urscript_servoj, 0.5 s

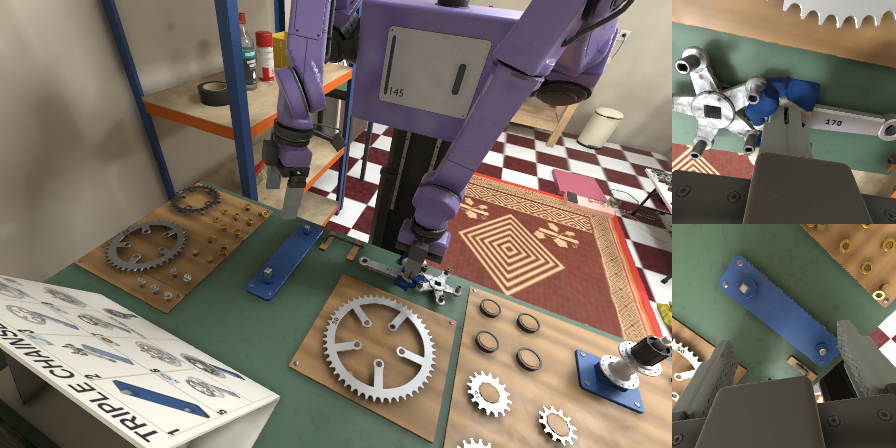R joints 156 -7 15 127 -17 -28 84, 421 -193 171, 15 -12 -98, -63 -78 0, 94. L joints 128 -12 21 123 -65 -12 94, 339 90 25, 0 0 -100, 2 -100 0, 3. Torso joints 817. Base. Camera 840 99 546, -70 -28 -65, -43 90 8
servoj([2.7233, -0.1249, 0.2582, 2.2131, -0.3004, -0.4831, 1.4688]) # right
rq_move(0) # right
servoj([2.2258, -0.2016, 0.3722, 2.1484, -1.1411, -0.2050, 1.6426]) # left
rq_move(247) # left
set_torso([0.817])
set_base([0.000, 0.000, 0.0000])

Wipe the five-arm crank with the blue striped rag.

servoj([2.7228, -0.1252, 0.2587, 2.2116, -0.2998, -0.4842, 1.4692]) # right
servoj([2.2297, -0.2019, 0.3516, 2.1578, -1.1454, -0.1834, 1.6254]) # left
rq_move(241) # left
set_base([0.000, 0.000, 0.0003])
